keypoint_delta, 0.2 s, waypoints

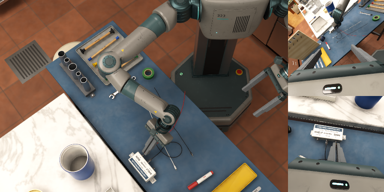R -94 1659 501, -44 82 -36, -63 0 78, 5. L 349 1387 622, -69 65 -32, -15 30 94, 128. Camera 1693, -6 90 43, 100 6 0

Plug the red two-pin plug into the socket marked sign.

R500500499498501503504501495 L500500500500500500500500500
